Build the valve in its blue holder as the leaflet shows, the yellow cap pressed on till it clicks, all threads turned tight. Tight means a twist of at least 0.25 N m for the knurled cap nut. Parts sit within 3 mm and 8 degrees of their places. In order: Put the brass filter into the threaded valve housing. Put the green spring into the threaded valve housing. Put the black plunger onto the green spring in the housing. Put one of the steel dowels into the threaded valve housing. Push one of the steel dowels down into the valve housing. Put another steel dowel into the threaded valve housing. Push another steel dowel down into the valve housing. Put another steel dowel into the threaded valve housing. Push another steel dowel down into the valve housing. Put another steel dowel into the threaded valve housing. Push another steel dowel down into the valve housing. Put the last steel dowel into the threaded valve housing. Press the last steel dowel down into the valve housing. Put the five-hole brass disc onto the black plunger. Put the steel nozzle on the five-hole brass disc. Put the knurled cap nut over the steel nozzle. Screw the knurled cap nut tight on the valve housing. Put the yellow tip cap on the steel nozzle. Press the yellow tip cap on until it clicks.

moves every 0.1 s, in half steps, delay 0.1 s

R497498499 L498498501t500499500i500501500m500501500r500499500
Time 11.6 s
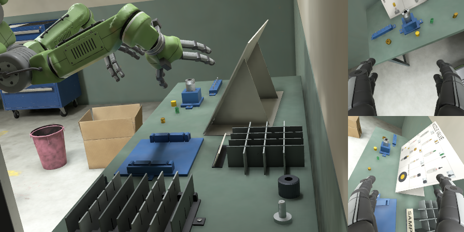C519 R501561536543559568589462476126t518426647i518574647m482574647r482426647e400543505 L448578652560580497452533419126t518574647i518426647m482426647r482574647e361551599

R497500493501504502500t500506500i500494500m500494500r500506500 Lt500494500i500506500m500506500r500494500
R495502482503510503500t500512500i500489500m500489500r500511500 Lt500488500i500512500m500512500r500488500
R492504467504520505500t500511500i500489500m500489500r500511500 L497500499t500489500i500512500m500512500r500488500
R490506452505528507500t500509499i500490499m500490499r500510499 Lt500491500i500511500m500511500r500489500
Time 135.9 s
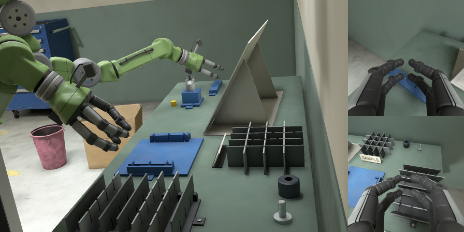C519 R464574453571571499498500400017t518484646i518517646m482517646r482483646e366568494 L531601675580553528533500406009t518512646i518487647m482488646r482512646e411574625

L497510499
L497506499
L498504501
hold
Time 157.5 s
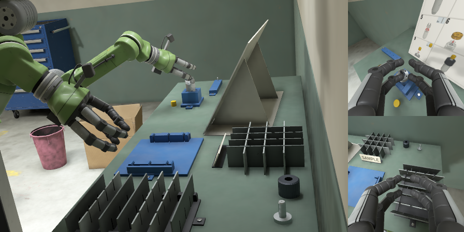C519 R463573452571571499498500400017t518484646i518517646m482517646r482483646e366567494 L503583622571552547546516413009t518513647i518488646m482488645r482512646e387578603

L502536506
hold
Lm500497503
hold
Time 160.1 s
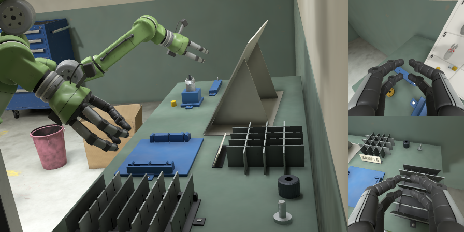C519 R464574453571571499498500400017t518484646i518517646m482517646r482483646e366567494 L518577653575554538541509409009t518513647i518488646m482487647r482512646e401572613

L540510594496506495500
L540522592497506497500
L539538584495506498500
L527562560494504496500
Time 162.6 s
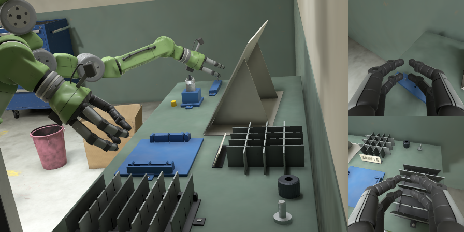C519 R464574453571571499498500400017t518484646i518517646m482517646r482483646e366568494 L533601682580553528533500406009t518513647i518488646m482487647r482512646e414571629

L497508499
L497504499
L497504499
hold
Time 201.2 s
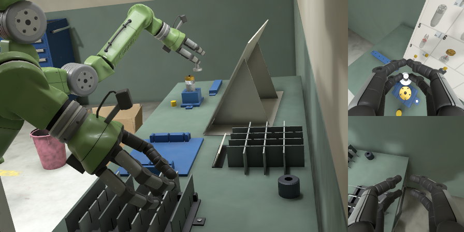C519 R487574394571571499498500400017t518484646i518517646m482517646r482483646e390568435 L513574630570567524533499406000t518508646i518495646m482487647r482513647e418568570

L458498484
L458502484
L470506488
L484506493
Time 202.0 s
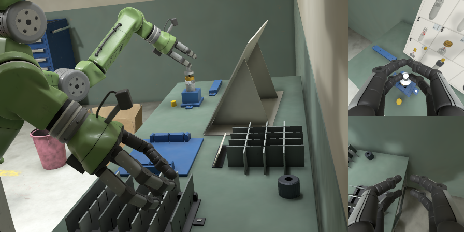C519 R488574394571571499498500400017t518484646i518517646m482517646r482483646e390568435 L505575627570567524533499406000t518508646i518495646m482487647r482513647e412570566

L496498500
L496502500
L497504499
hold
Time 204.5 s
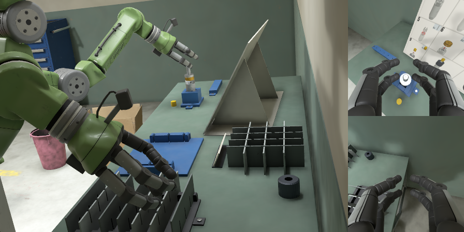C519 R487574394571571499498500400017t518484646i518517646m482517646r482483646e390568435 L505574627570567524533499406032t518524647i518476647m482476646r482524646e412570566

L507440446500508500500
L512460418500508500500
L514480403500508500500
L515492400500508500500
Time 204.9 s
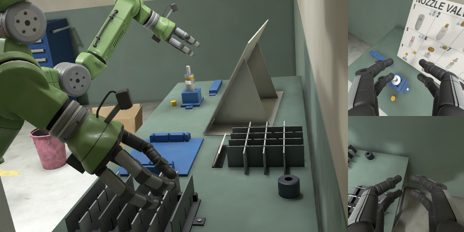C519 R487573394571571499498500400017t518484646i518517646m482517646r482483646e390568435 L507562616571567521529500404054t518535647i518465647m482465646r482535646e414566564

L515498400500508500500
L515498400498508501500
L517500399498508501500
L516500402500508500500
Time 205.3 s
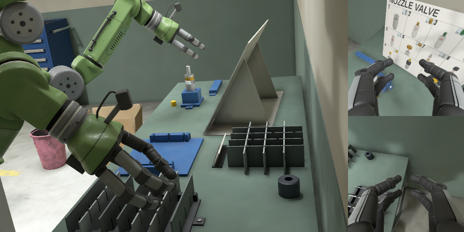C519 R487574394571571499498500400017t518484646i518517646m482517646r482483646e390568435 L510561593572567517523500403055t518535647i518465647m482465646r482535646e411567556

L515500400500510500500
L515498400497510499500
L515498400497508499500
L516498402500508500500
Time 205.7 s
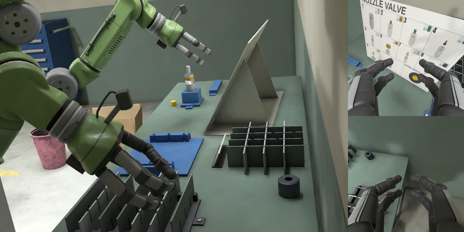C519 R487574394571571499498500400017t518484646i518517646m482517646r482483646e390568435 L514561571573567513517500401055t518535647i518465647m482465646r482535646e409567551

L516500402500510500500
L515500400498510501500
L515498400498508501500
L515498400500508500500
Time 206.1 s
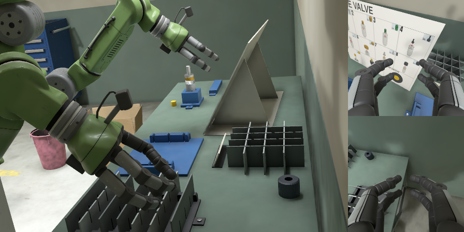C519 R487574394571571499498500400017t518484646i518517646m482517646r482483646e390568435 L518561548574567508511500401055t518535647i518465647m482465646r482535646e411566546

L515498400499508498500
L516498402499510498500
L516500402500510500500
L516500402498508501500
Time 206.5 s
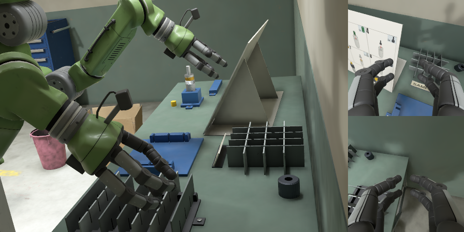C519 R487574394571571499498500400017t518484646i518517646m482517646r482483646e390568435 L522561526574567504505500400055t518535647i518465647m482465646r482535646e415565541

L514498403497508499500
L513498401499510498500
L515498400500510500500
L516498402500508500500
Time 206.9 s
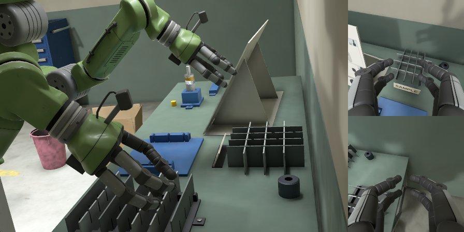C519 R487574394571571499498500400017t518484646i518517646m482517646r482483646e390568435 L525561504574567500499500400055t518535647i518465647m482465646r482535646e421562533

L516498402497508499500
L514498403497508499500
L514498403499508498500
L517498404500510500500
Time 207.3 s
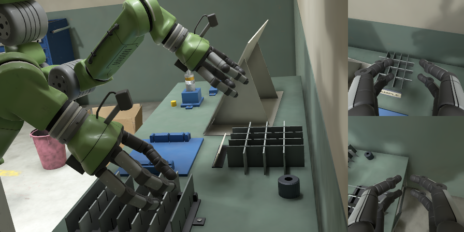C519 R487574394571571499498500400017t518484646i518517646m482517646r482483646e390568435 L529561481574567495494500400055t518535647i518465647m482465646r482535646e427557522

L523498403498510501500
L531498409497508499500
L550500423499508498500
L568504442499510498500
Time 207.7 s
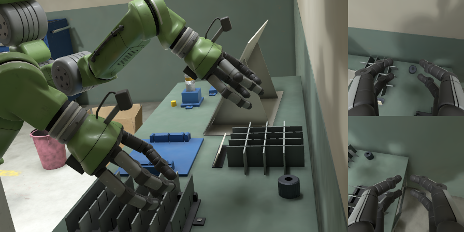C519 R487574394571571499498500400017t518484646i518517646m482517646r482483646e390568435 L534561459573568491488500401055t518535647i518465647m482465646r482535646e434550511

L571530466497510499500
L561560485497510499500
L536584499497508499500
L515594505499508498500
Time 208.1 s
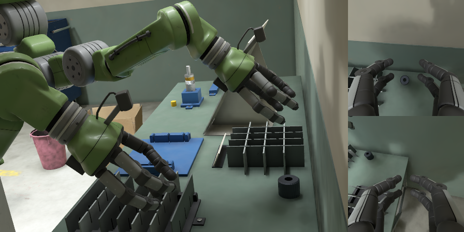C519 R487574394571571499498500400017t518484646i518517646m482517646r482483646e390568435 L548568449572568486481500402055t518535647i518465647m482465646r482535646e444545505

L502598506499508498500
L500588504499508498500
L498572505
L500548504
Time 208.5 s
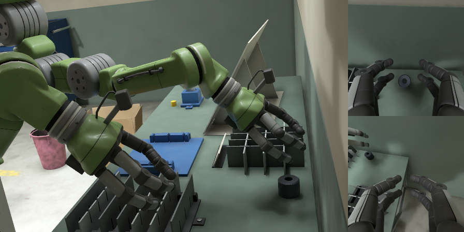C519 R487574394571571499498500400017t518484646i518517646m482517646r482483646e390568435 L550589449572567482476501403055t518535647i518465647m482465646r482535646e444554507

L500524504
hold
hold
Le503530501
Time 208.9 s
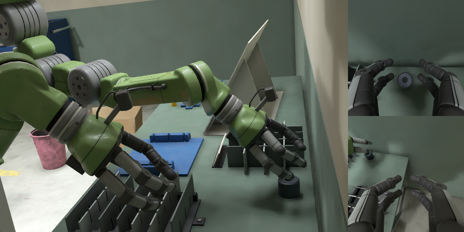C519 R487574394571571499498500400017t518484646i518517646m482517646r482483646e390568435 L550595449572567482475500403055t518535647i518465647m482465646r482535646e444557508

Le503528501
hold
hold
hold
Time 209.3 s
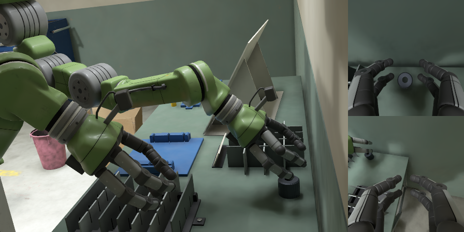C519 R487574394571571499498500400017t518484646i518517646m482517646r482483646e390568435 L550595449572567482475500403055t518535647i518465647m482465646r482535646e444559507

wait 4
L498500505
hold
hold
hold
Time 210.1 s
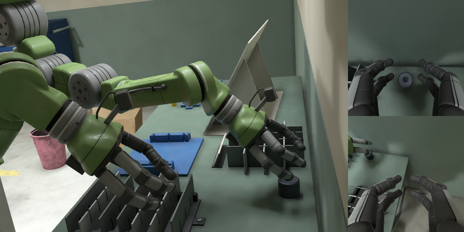C519 R487574394571571499498500400017t518484646i518517646m482517646r482483646e390568435 L550595449572567482475500403055t518535647i518465647m482465646r482535646e444559508

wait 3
L495510504498502501500
L495524504
L495532504
L496532501
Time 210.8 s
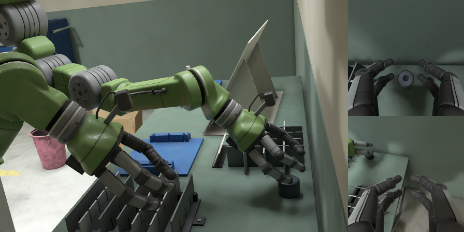C519 R487574394571571499499500400017t518484646i518517646m482517646r482483646e390568435 L550599449572567481474500403055t518535647i518465647m482465646r482535646e443561508

L496528501
L497518503
L497510503
hold
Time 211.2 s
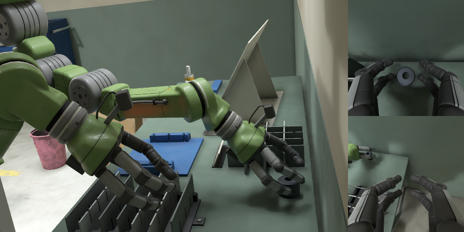C519 R487574394571571499498500400017t518484646i518517646m482517646r482483646e390568435 L549605449571567481474500403055t518535647i518465647m482465646r482535646e443563509

Le501510502
hold
hold
Lt500497500i500503500m500503500r500497500
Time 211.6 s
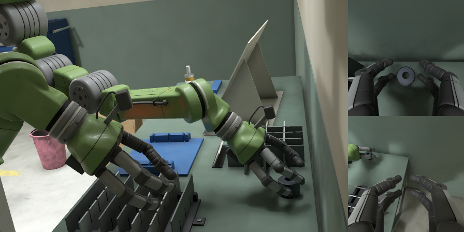C519 R487574394571571499498500400017t518484646i518517646m482517646r482483646e390568435 L549605449571567481474500403055t518535647i518465647m482465646r482535646e443564509

Lt500491500i500508500m500508500r500492500
Lt500498500i500502500m500501500r500499500
Lt500494499i500509499m500508499r500492499
Lt500497500i500502500m500502500r500498500
Lt500495500i500505500m500505500r500495500
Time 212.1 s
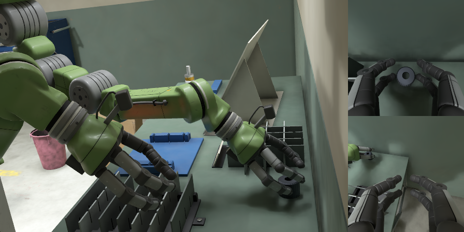C519 R487574394571571499498500400017t518484646i518517646m482517646r482483646e390568435 L549605449571567481474500403045t518530647i518470647m482469646r482531646e443564509

Lt500496500i500504500m500499500r500496500
Lm500499500
Lt500495498i500507498m500508498r500493498
L499498503t500490496i500514495m500518495r500485495
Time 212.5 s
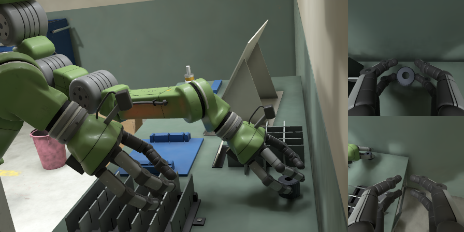C519 R487574394571571499498500400017t518484646i518517646m482517646r482483646e390568435 L549605449571567481474500403034t518525647i518475646m482470646r482527646e443564509

Lt500486495i500520492m500525492r500477492
Li500516494
L499494503t500509504i500489505m500503501r500498501
L499478503i500483507m500504501
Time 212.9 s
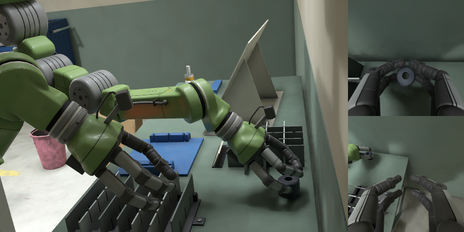C519 R487574394571571499499500400017t518484646i518517646m482517646r482483646e390568435 L549605449571567481474500403002t518511642i518493640m482473646r482526646e443563509

L497458503t500511504r500497501
L494434502499498498500m500506500r500495500
L487418505500494500500m500506499r500494499
L464418512500492500500m500507499r500493499
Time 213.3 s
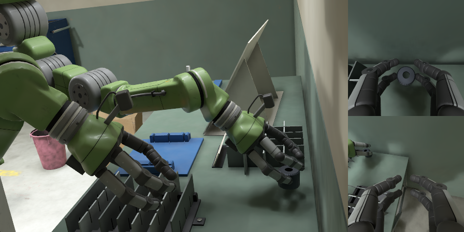C519 R487574394571571499499500400017t518484646i518517646m482517646r482483646e390568435 L549597450572567481475500403031t518524647i518477647m482473648r482528648e443562509

L438432517500492500500m500507498r500492498
L414458522500492500500m500508498r500491498
L404480528500492500500
L405494537501490502500m500509498r500490498
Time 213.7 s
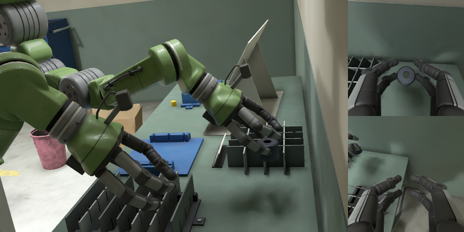C519 R487574394571571499499500400017t518484646i518517646m482517646r482483646e390568435 L537583453573567485480499402032t518524647i518476647m482473648r482528648e435563511

L412496549501490502500m500509497r500490497
L430496568500490500500r500489497
L452496587500490500500m500510497r500488497
L473494598503492501500r500488497
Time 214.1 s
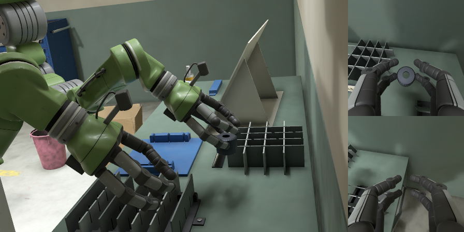C519 R487574394571571499499500400017t518484646i518517646m482517646r482483646e390568435 L519581463574566489487499401032t518524647i518476647m482473647r482527648e421570519

L491490604503492501500m500511497r500488496
L497490604501490502500m500512497r500487496
L497490604501490502500
L497490604500490500500m500513496r500487496
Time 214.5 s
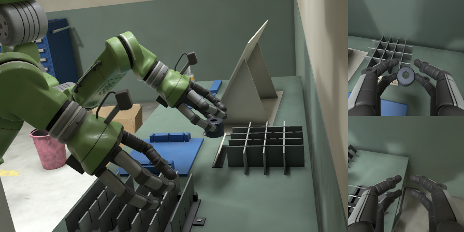C519 R487574394571571499499500400017t518484646i518517646m482517646r482483646e390568435 L515580485574567494493499400032t518524647i518476647m482473647r482527647e415574530

L497490604502490499500m500514496r500486496
L497490604502490499500
L497488604500490500500m500515496r500485496
L496490602500492500500
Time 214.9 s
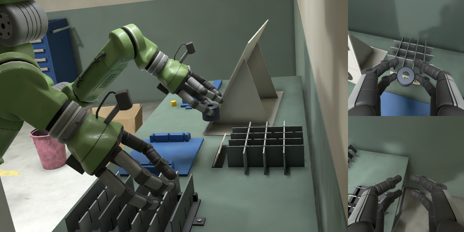C519 R487574394571571499499500400017t518484646i518517646m482517646r482483646e390568435 L515578508575567499499499400032t518524647i518476647m482473647r482526647e409575539

L497490600500492500500m500516495r500484495
L496490602501490502500
L496490602503490501500m500517495
L496488602502490499500r500483495
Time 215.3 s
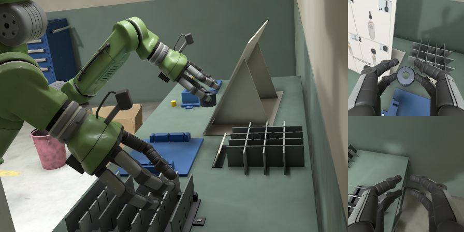C519 R487574394571571499499500400017t518484646i518517646m482517646r482483646e390568435 L515576530574567503505499400032t518524647i518476647m482473647r482526647e406575544

L496490602500490500500m500517495
L496488602500492500500m500518495r500482494
L496488602502492499500
L498488601502490499500m500519494r500481494
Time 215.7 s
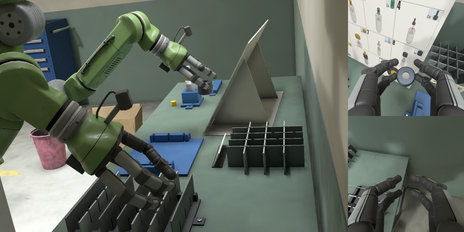C519 R487574394571571499499500400017t518484646i518517646m482517646r482483646e390568435 L515574553574567508512499401032t518524647i518476647m482473647r482526647e405575547

L497488600500490500500
L496488600500490500500m500520494r500481494
L496490602502492499500r500480494
L496488600502492499500m500521494
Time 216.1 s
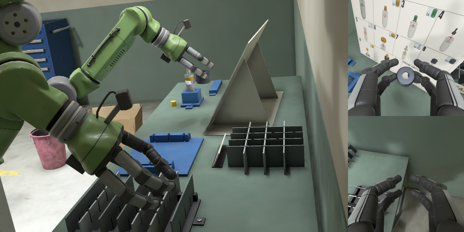C519 R487574394571571499499500400017t518484646i518517646m482517646r482483646e390568435 L515571576573567513518499402032t518524647i518476647m482473647r482526647e408573551

L496488600500490500500r500479493
L496488602500490500500m500522493
L496488600502490499500
L496488600502490499500r500478493
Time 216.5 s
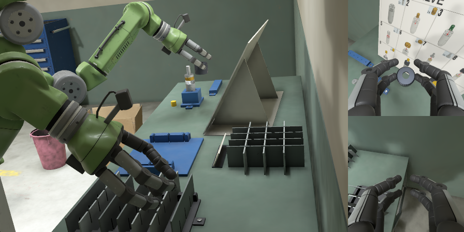C519 R487574394571571499499500400017t518484646i518517646m482517646r482483646e390568435 L515569598572567517524499403032t518524647i518476647m482473647r482526647e413570558

L496488600500492500500m500523493
L496490596500492500500
L497490587502492499500m500524492r500477492
L497496565502494499500
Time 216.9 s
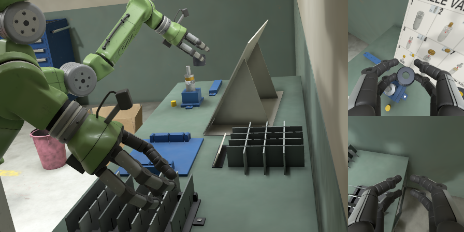C519 R487574394571571499499500400017t518484646i518517646m482517646r482483646e390568435 L515568620571567522530499405032t518524647i518476647m482474647r482526647e419566567

L497500542502496499500r500476492
L496502519m500525492
L497498503
Lr500475492
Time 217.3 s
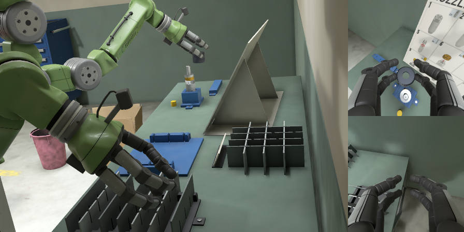C519 R487573394571571499499500400017t518484646i518517646m482517646r482483646e390568435 L515568631570567524533500405032t518524647i518476647m482474647r482526647e421564572

Lm500526491r500475491
Lr500474491
hold
Lm500527491
L497496497r500473491
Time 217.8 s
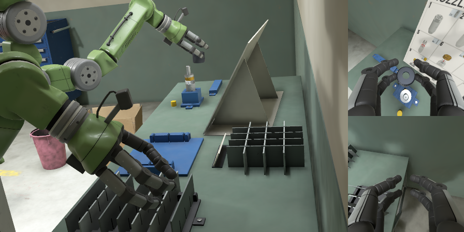C519 R487574394571571499499500400017t518484646i518517646m482517646r482483646e390568435 L515568631570567524533500406032t518524647i518476647m482474647r482526647e421565572

Lm500527490r500473490
Lm500528490e509524507
Lr500472490
hold
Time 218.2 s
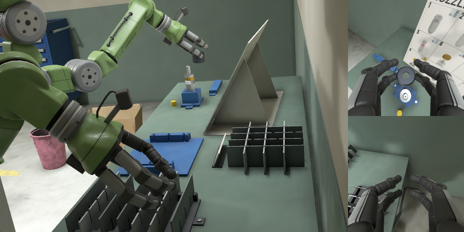C519 R487574394571571499499500400017t518484646i518517646m482517646r482483646e390568435 L515568631570567524533500406032t518524647i518476647m482474647r482526647e421566572

hold
L497496497m500529489r500471489
hold
Lr500470489
Lm500530489
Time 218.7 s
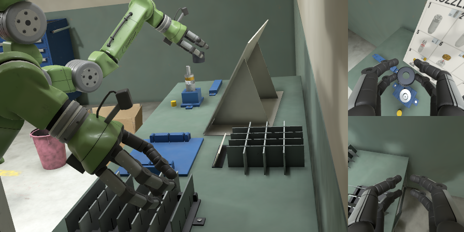C519 R487574394571571499498500400017t518484646i518517646m482517646r482483646e390568435 L515568631570567524533500406032t518524647i518476647m482474647r482526647e421566573

hold
Lm500530488r500469488
L490498497499500498500
L477498492m500531488
L463496486499500498500r500468488
L450498483499500496500r500468487
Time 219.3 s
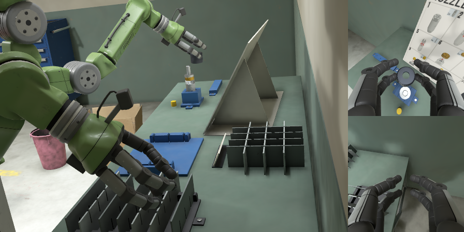C519 R488574394571571499498500400017t518484646i518517646m482517646r482483646e390568435 L512568630571567524533499406032t518524647i518476647m482474647r482526647e420567572

L456510485
L473532491m500532487r500467487
L490540497
L497536499500500500500
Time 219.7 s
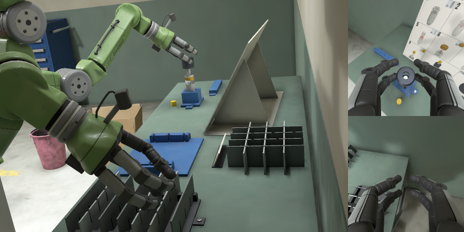C519 R487573394571571499498500400017t518484646i518517646m482517646r482483646e390568435 L505572627572565524533498406032t518524647i518476647m482474647r482526647e413571567

L497522499m500533487r500466486
L497506499m500533486
Le504516505
Le506516504
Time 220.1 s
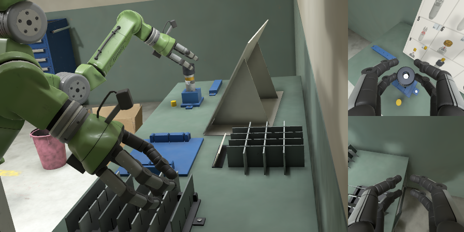C519 R487574394571571499499500400017t518484646i518517646m482517646r482483646e390568435 L505576627572565524533498406032t518524647i518476647m482474647r482526647e411573566

Lm500534486r500465485
hold
Lm500534485
L497498499
L497500499m500535485r500464485
L498502501r500464484
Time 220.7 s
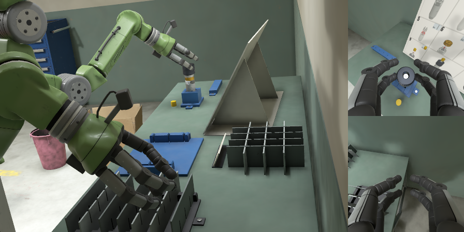C519 R487574394571571499499500400017t518484646i518517646m482517646r482483646e390568435 L505576627572565524533498406032t518524647i518476647m482474647r482526647e412574566

L498502501
L497502499
L497502499m500536484r500463484
L497506499
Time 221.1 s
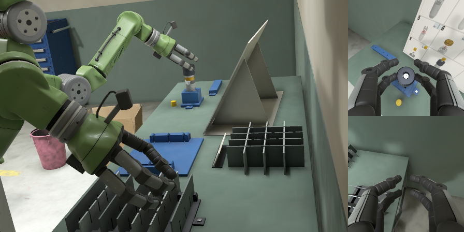C519 R487574394571571499498500400017t518484646i518517646m482517646r482483646e390568435 L505577627572565524533498406032t518524647i518476647m482474647r482526647e412575566

L497510499r500463483
L497514499
L497514499m500537484
L497514499m500537483
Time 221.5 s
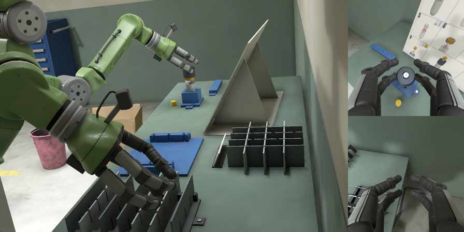C519 R487574394571571499498500400017t518484646i518517646m482517646r482483646e390568435 L505580627572565524533498406032t518524647i518476647m482474647r482526647e411576565

L497514499
L497512499
Lm500537483r500462483
hold
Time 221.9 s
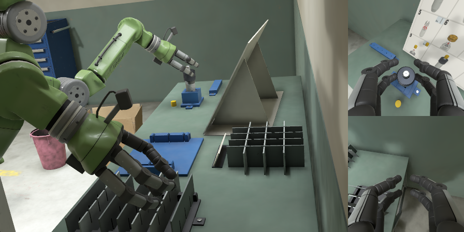C519 R487573394571571499498500400017t518484646i518517646m482517646r482483646e390568435 L505582627572565524533499406032t518524647i518476647m482474646r482526647e410577565

L498508501
hold
hold
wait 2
L498502501
